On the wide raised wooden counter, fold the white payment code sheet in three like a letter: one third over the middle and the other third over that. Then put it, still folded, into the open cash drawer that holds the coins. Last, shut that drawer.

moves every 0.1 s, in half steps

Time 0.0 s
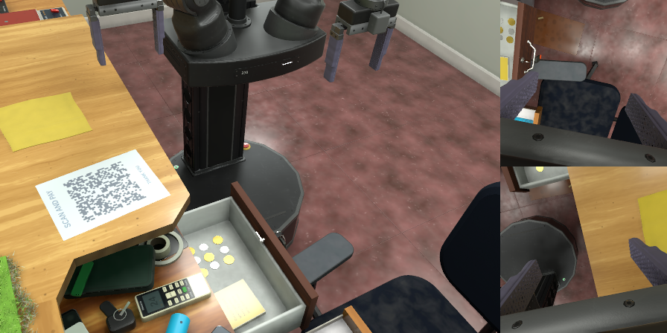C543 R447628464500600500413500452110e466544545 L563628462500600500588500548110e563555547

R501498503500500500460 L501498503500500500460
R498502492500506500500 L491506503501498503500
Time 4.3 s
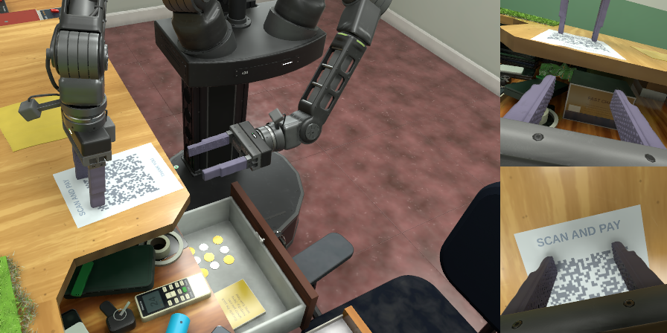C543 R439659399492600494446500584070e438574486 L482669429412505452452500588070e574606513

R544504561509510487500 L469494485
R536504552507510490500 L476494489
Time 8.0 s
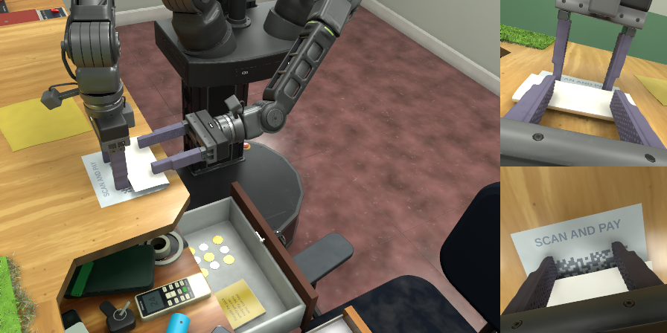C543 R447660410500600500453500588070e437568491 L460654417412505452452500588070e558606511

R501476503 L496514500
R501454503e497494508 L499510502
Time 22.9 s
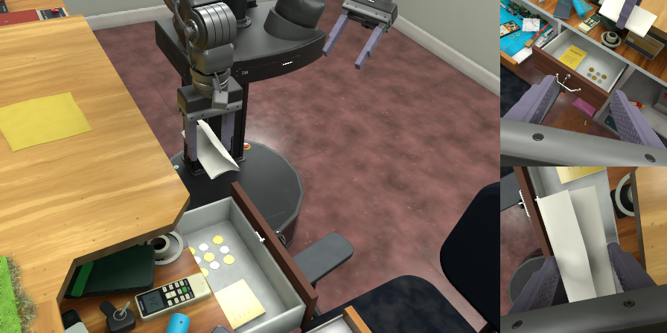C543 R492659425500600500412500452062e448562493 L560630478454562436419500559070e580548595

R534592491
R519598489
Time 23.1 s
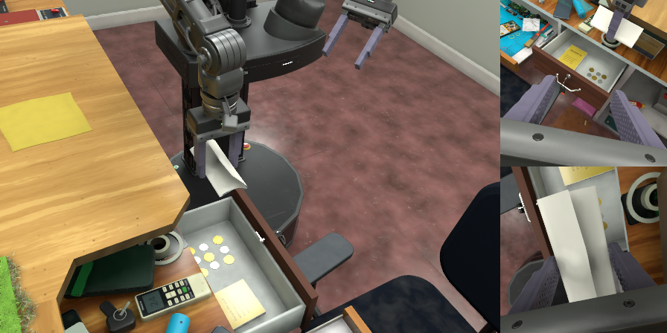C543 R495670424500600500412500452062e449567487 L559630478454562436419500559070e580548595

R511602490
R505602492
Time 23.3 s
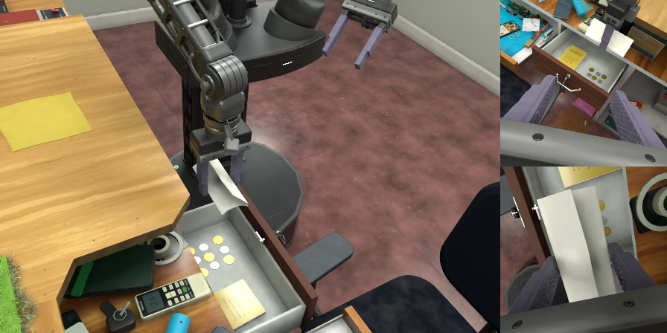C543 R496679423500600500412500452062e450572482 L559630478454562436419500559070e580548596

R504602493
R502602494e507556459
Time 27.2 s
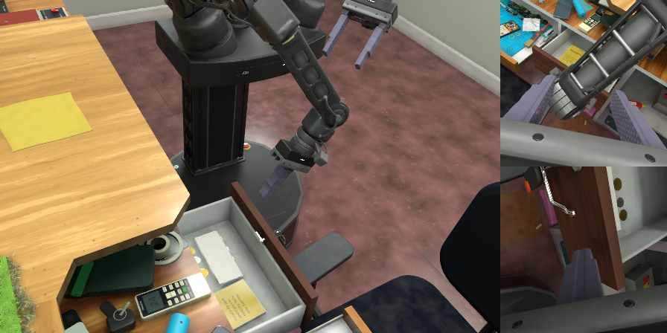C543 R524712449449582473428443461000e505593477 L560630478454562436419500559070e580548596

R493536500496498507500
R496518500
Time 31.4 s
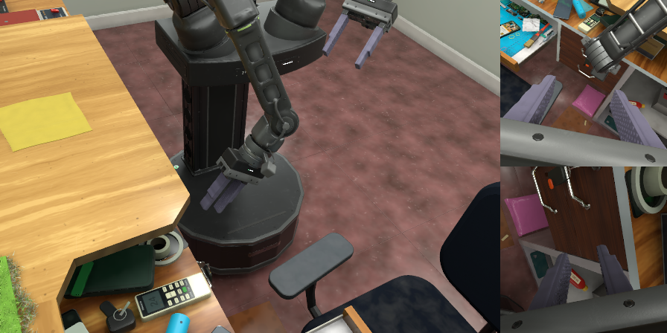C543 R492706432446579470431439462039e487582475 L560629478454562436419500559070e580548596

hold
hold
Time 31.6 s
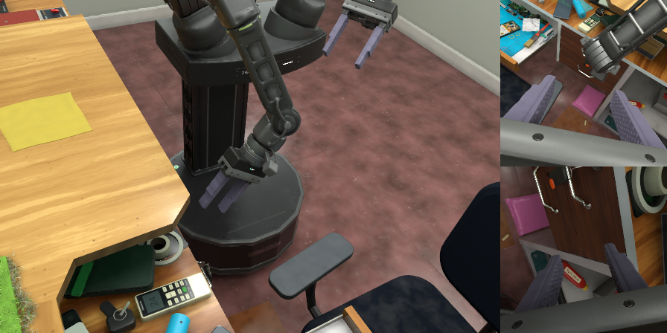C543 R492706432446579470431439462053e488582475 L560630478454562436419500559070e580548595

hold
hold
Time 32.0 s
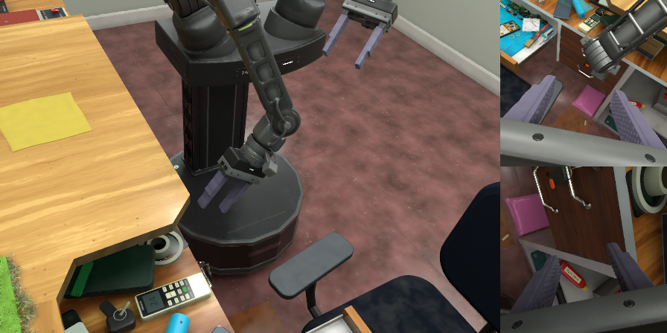C543 R492706432446579470431439462060e488582475 L560629478454562436419500559070e580548596

hold
hold
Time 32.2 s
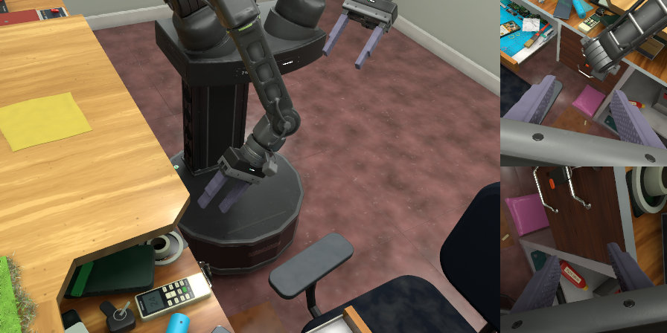C543 R492706432446579470431439462060e488582475 L560629478454562436419500559070e580548596

hold
hold
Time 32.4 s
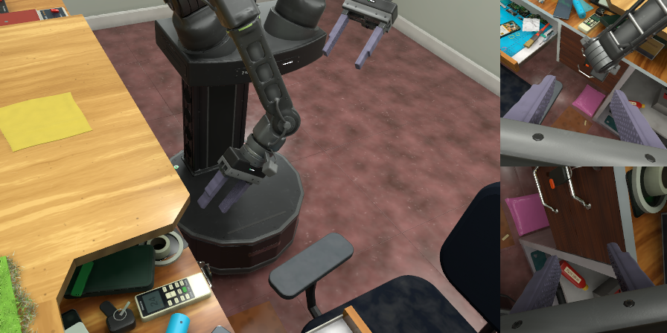C543 R492706432446579470431439462060e488582475 L560629478454562436419500559070e580548596

done
